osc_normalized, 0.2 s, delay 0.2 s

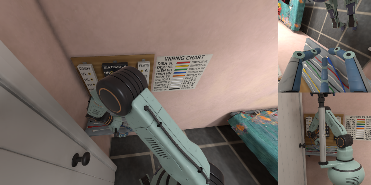R 334 125 924, -30 -58 -76, 38 66 -65, 25, tips 0 -21 146, 18 10 146, -18 10 147. Base. Head -25 43. Camera 47 175 1544, 66 -31 -69, -42 -91 0

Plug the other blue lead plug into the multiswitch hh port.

[0.089, -0.018, -0.072, -0.020, -0.007, -0.002, 0.63, 0.000, 0.000, 0.000, 0.000, 0.000, 0.000, 0.000, 0.000, 0.000, 0.000, 0.000, 0.000, 0.000, 0.000]
